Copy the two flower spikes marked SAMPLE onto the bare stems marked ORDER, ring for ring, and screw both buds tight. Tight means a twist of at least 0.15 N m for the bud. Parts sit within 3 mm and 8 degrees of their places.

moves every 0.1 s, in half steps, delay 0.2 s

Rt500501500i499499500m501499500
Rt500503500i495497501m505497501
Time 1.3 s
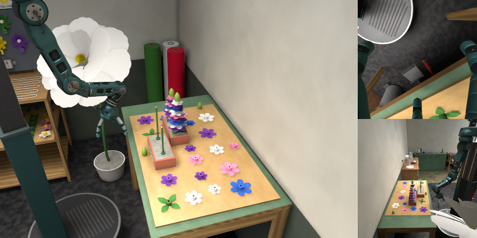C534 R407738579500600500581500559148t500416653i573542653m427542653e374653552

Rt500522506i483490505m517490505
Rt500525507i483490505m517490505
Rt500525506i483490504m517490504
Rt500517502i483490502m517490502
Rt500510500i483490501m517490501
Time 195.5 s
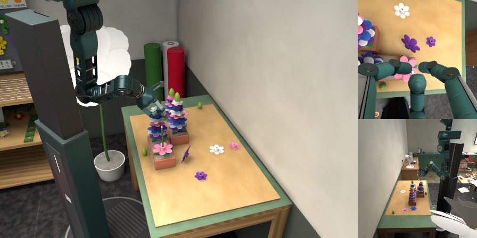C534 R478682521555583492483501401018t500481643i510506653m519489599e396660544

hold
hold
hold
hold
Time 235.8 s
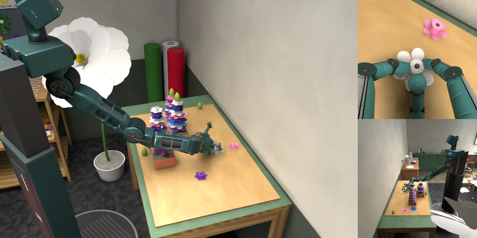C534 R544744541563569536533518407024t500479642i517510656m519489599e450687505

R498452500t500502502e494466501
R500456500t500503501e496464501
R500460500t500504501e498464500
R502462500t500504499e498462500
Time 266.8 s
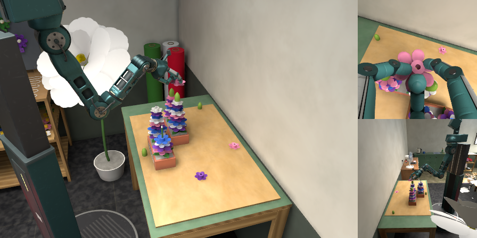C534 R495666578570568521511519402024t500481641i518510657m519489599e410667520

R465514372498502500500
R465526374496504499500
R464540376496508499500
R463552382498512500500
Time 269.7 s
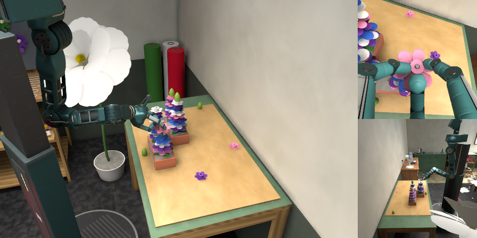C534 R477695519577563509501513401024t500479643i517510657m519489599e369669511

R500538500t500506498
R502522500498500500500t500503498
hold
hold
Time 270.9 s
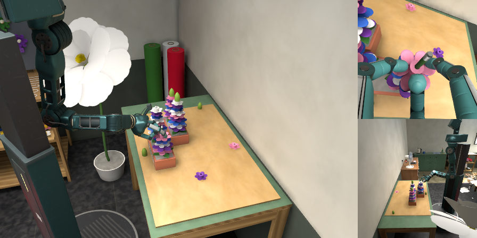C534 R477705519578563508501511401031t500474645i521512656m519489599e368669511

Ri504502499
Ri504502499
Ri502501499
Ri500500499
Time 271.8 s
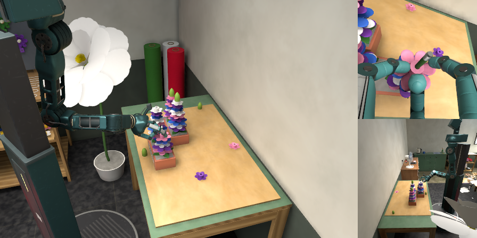C534 R477705519578563508501511401032t500478645i526515653m519489599e368669511

R512474415494498517500t500502498
R543492409493500523500t500501499
R570512419492506529500t500500501
R588532441492512527500t500500501
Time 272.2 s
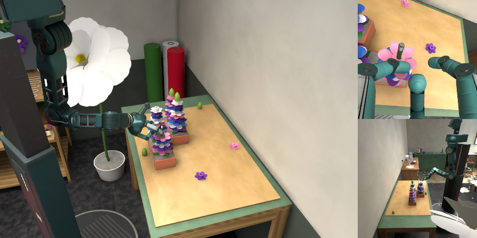C534 R475699508574567507502509400032t500478644i526515653m519489599e373670513

R596546463495518523500
R596556481498522518500
R593560493500526512500t500499500
R591568503498528510500
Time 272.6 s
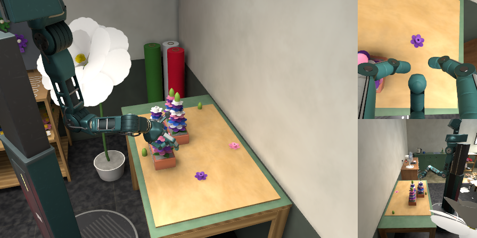C534 R491705494560580499493504400032t500479644i526515653m519489599e395671503

R588572510498528508500
R579578514497526505500
R562582515498522502500
R536572512496514501500
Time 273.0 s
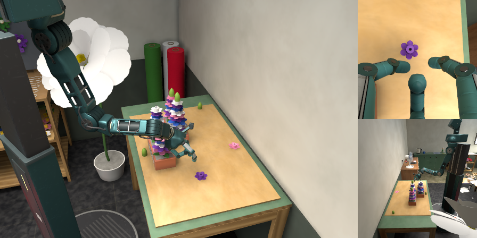C534 R510719494552585488474502403032t500478644i526515653m519489599e412667500

R515556507498508500500
R502532502
hold
hold
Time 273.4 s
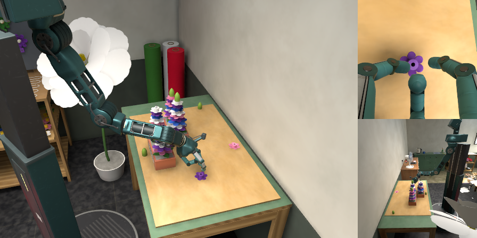C534 R519734496548585480463499407032t500478644i526515653m519489599e423663501

hold
R500518500
R502536498
R502542498
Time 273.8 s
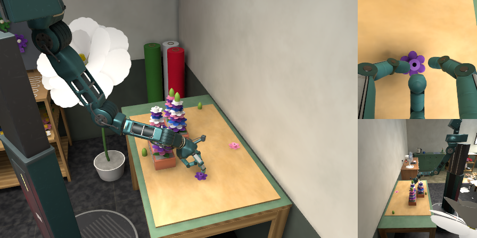C534 R519735496549585480463500407032t500478644i526515653m519489599e423663501

R500536498
R498524500
hold
hold
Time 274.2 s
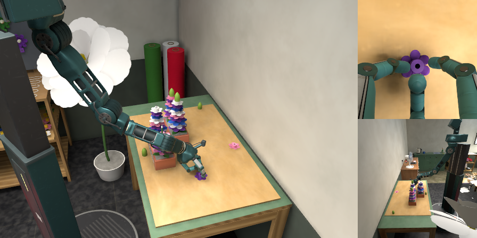C534 R519743495549585480463500407032t500478644i526515653m519489599e428660500

hold
Rt500502500i496498501
hold
Ri496498501
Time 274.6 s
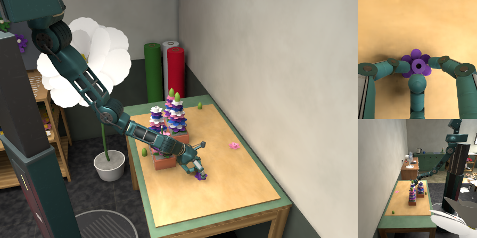C534 R519744495549585480463500407032t500478644i526515653m519489599e429660500

Ri496498501
Ri496498501
Ri496498501
Ri496498501
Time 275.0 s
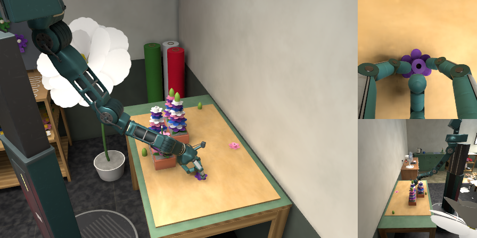C534 R519744495549585480463500407028t500480644i521512654m519489599e429660500

Ri496497500
Rt500502498i496498500
Rt500501498i495497500
hold
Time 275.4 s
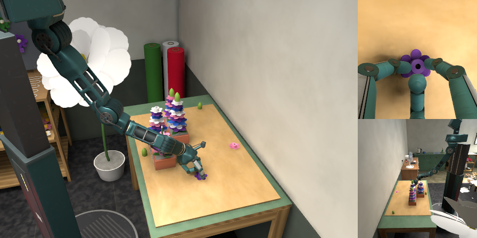C534 R519744495549585480463500407026t500479645i519511656m519489599e429660500

Rt500501498i495497499
R500496502
R503478505t500502498
R504454509500498498500
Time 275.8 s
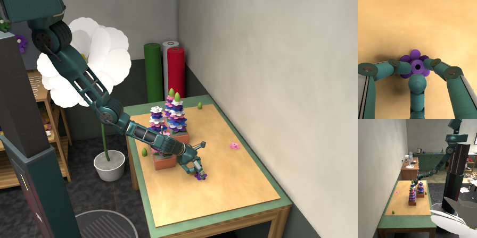C534 R519744495549585480463500407024t500480643i517510657m519489599e429660500

R496426518
R483406523502498498500
R468392528
R457386532500500500500
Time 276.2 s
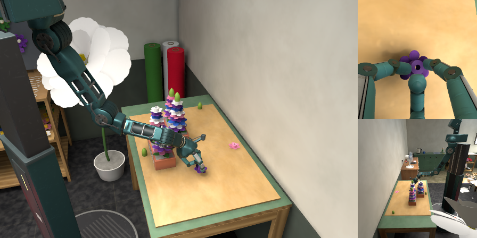C534 R519732498550585481464500407024t500480642i517510656m519489599e423663501

R446386536
R438390534498502500500
R431396535498500500500
R427398536
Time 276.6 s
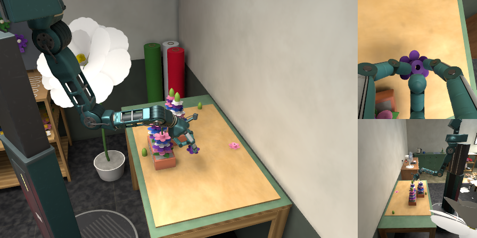C534 R509709505550585481464501407024t500480642i517510656m519489599e410668504

R420404541
R415412544498500500500
R411438545498502498500
R411466543500502498500
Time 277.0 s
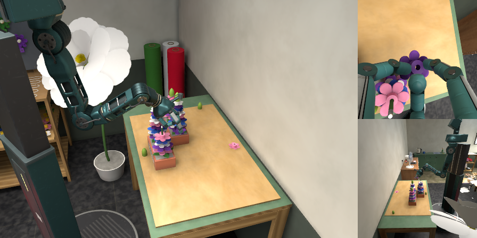C534 R493689512551584481464500407024t500480642i517510656m519489599e400670506

R430498530
R458518518500500498500
R482520507
hold
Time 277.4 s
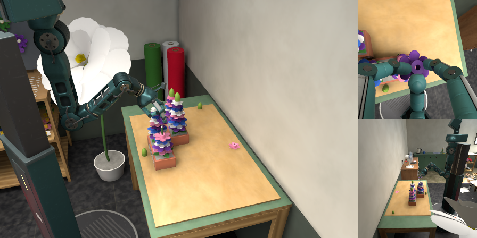C534 R478682519552583480463501407024t500480642i517510656m519489599e388671507

hold
hold
R502504500489500502500
R502508500481500502500
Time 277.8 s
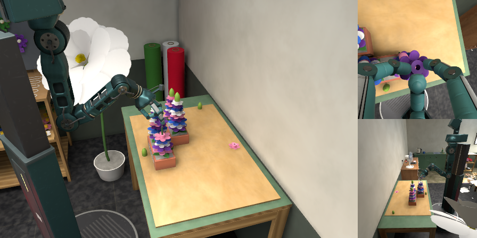C534 R476685520552583480463501407024t500480642i517510656m519489599e383671506

R502510500485500501500
R500510498
R500510498
R500510500
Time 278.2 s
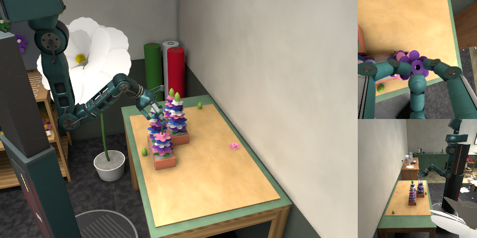C534 R476687520551581473463492407024t500480642i517510656m519489599e385671506

R500512500
R500512500
hold
hold
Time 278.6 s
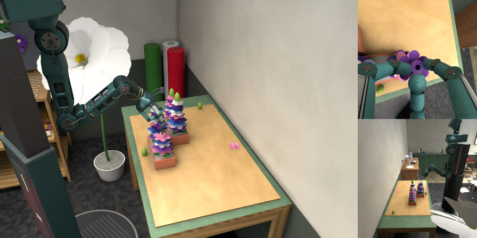C534 R476689520551581473463492407024t500480642i517510656m519489599e383671506

hold
R498504498
R498510498
R500526500498500500500
R500542500496500497500
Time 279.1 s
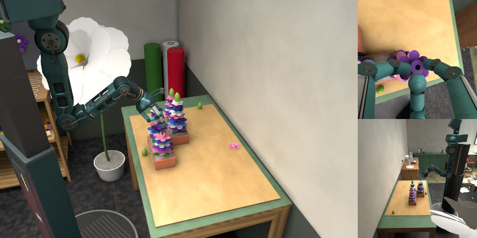C534 R476690520551581473463492407024t500480642i517510656m519489599e383671505

R500548502496500497500
R500542502496500499500t500501502
R500526500t500502502
Rt500503502
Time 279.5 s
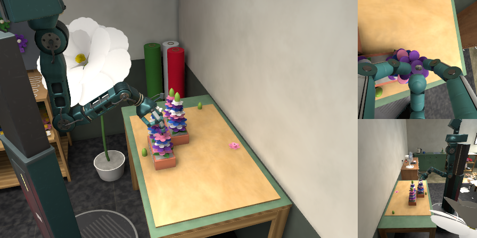C534 R476697520552580471463491408023t500480642i516509656m519489599e379671504

Rt500505500
Rt500505498
Rt500500499i504502500
Rt500496500
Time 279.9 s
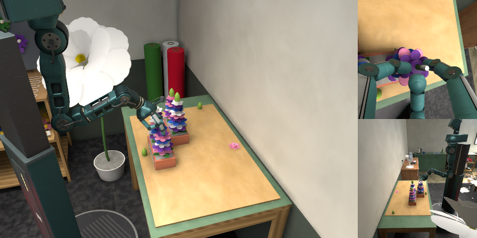C534 R476700520552580470463490408023t500480645i517510656m519489599e378670504

Rt500494500i504502500
R500500500t500494500i504502500
Rt500494499i504502499
Rt500499500i504502499
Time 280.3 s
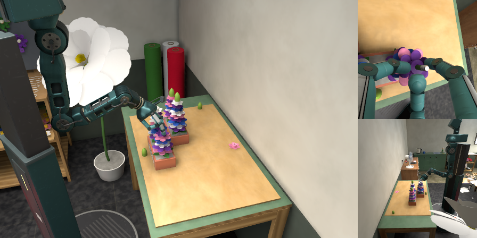C534 R476700520552580470463490408028t500478644i520511656m519489599e378671504

Rt500504499i504502499
Rt500509499i501501499
Rt500505500i500500499
Rt500501501
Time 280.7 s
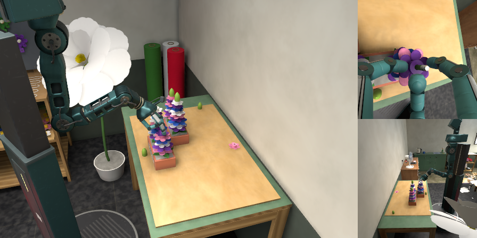C534 R476700520552580470463490408033t500474643i523514656m519489599e378671504

Rt500497502i500500499
Rt500497501
Rt500496500
Rt500497499
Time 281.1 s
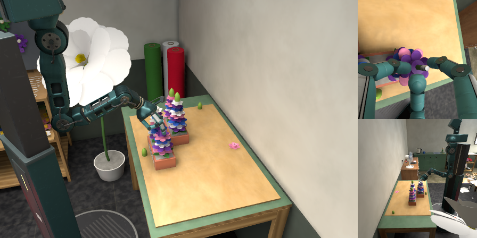C534 R476700520552580470463490408030t500479644i524514654m519489599e378671504

Rt500499499
Rt500501500
R498496500t500502501
R489484496
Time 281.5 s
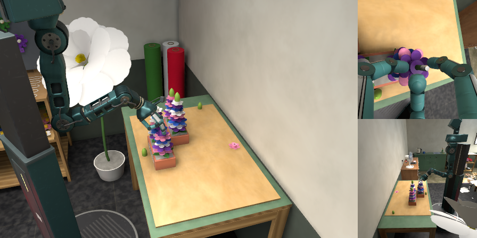C534 R476700520552580470463490408032t500476643i524514654m519489599e378671504

R480468488502498502500t500501501
R483448474503494505500
R494436460505490507500i501501499
R516440450503486505500
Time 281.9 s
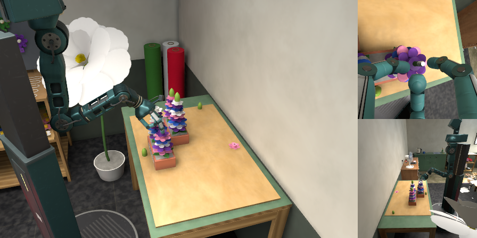C534 R474697519552580471463490407031t500477644i524514654m519489599e377670504

R533452448502482502500
R536468454500484500500
R527480469500488500500
R511492484
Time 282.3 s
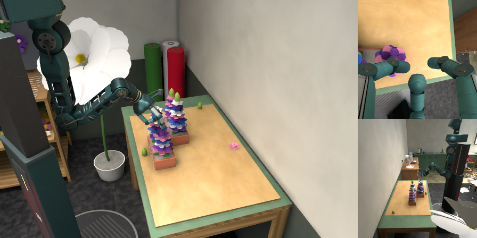C534 R475686511552582477471492405032t500478645i525514653m519489599e386671507

hold
hold
hold
B501500500
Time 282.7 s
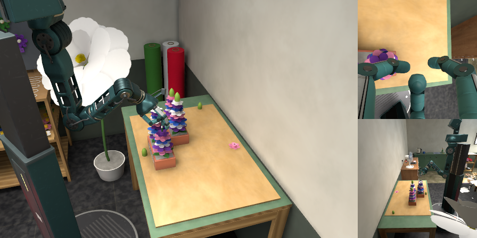C534 R480683505553583481478492403032t500478645i525515653m519489599e391671506

R502500500 B508500500
B520500500
B534500500
B546500500
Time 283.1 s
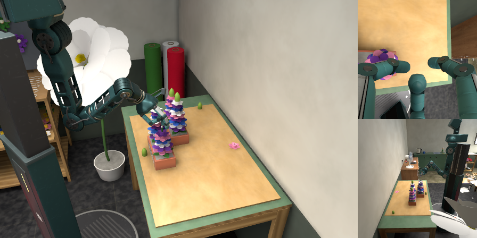C534 R480683506553583481478492403032t500478645i525515653m519489599e392671507

B556500501
B563500501
B565500501
B565500500
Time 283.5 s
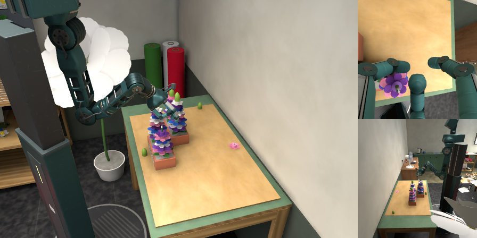C534 R492683519553583481478492403032t500478645i525515653m519489599e404671520

B561500500
B555500500
B546500500
B535500500
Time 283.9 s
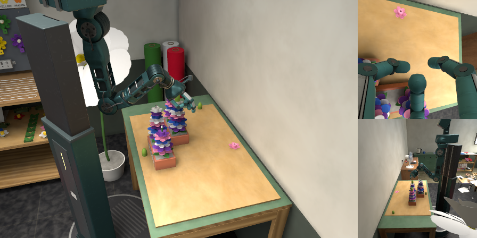C534 R509683537553583481478492403032t500478645i525515653m519489599e422671539

B521500500
hold
hold
hold
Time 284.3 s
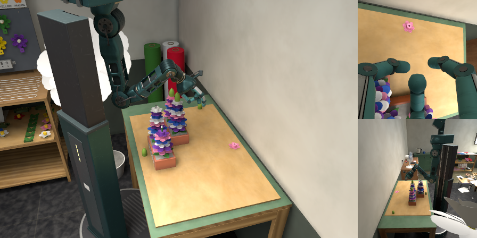C534 R522683551553583481478491403032t500478645i525515653m519489599e433671550

hold
hold
hold
hold
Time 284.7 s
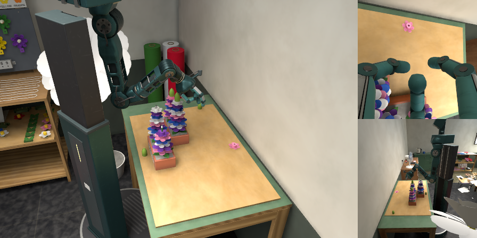C534 R521682550553582481478492403032t500478645i525515653m519489599e433671550

hold
R516496481500494498500
R540494465500490498500
R570500449500486498500
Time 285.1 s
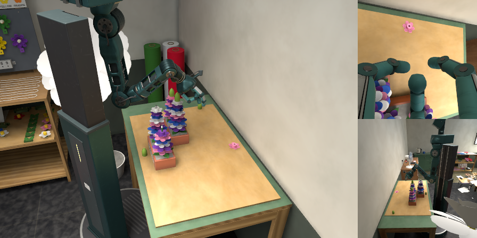C534 R521683550553583481478492403032t500478645i525515653m519489599e433671550

R594510440502484500500
R614518444506482501500
R623522460508482502500
R620536493512490502500
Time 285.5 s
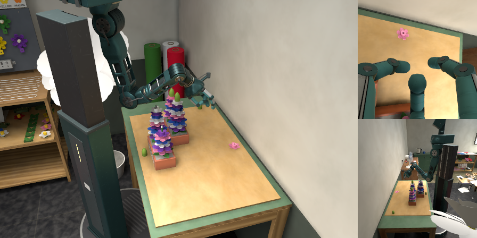C534 R531682543556582486486492401032t500478645i525515653m519489599e446669546

R612556523514500503500
R589584543512512502500
R565606550508524502500
R539622549504530503500
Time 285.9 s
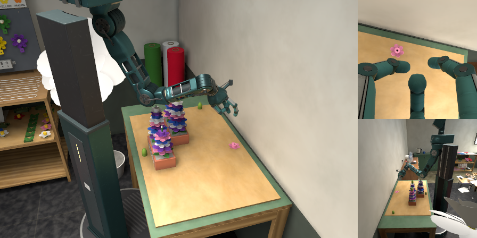C534 R556689537555584497495499400032t500478645i525515653m519489599e466662540

R518628543502532502500
R499626533498528500500
R489616524494524499500
R485592515492518500500
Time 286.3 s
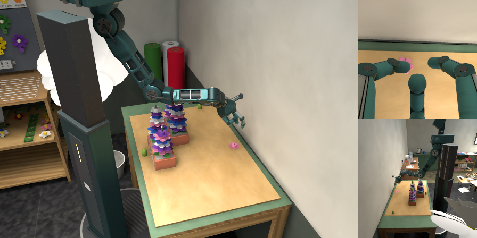C534 R569714547551586491476504403032t500478645i525515653m519489599e470660545

R486564509494510501500
R491534504
hold
hold
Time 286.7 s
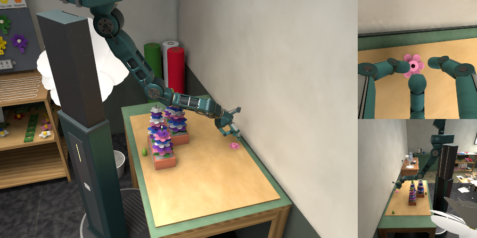C534 R567732550549585481464500407032t500478645i525515653m519489599e471660548

hold
R500518498
R503534496
R502540498
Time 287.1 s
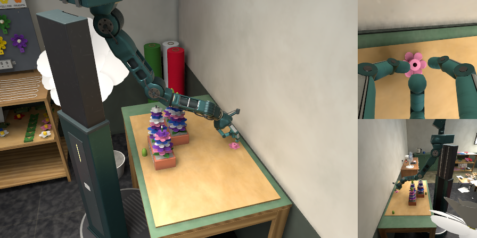C534 R566735550549585480463500407032t500478645i525515653m519489599e471660549

R500536500
R498524500
hold
R500500500
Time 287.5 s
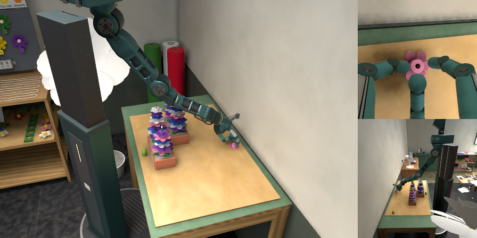C534 R567742550549585480463499407032t500478645i525515653m519489599e478655548

hold
hold
hold
Rt500502500i496498501
